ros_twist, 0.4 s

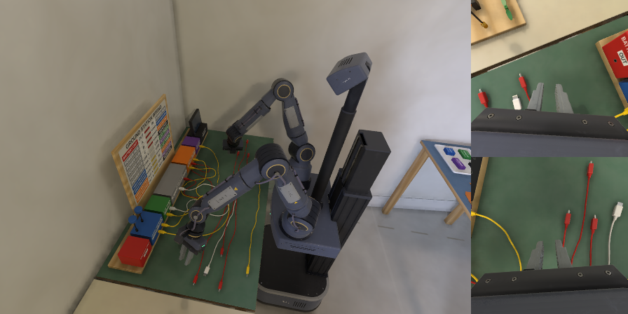R 439 -256 68, 12 -43 -90, -97 -23 -2, 21. L 492 421 70, 21 37 -90, 88 -47 1, 21. Base. Camera 252 860 988, 11 -76 -65, -98 -18 4

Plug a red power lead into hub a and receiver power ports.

right_twist: {linear: {x: -0.055, y: -0.129, z: -0.015}, angular: {x: 0.04, y: 0.05, z: -0.36}}
right_gripper: {position: 0.021}
left_twist: {linear: {x: -0.085, y: 0.065, z: -0.013}, angular: {x: -0.02, y: 0.03, z: 0.69}}
left_gripper: {position: 0.021}
cmd_vel: {linear: {x: 0.000, y: 0.000}, angular: {z: 0.000}}
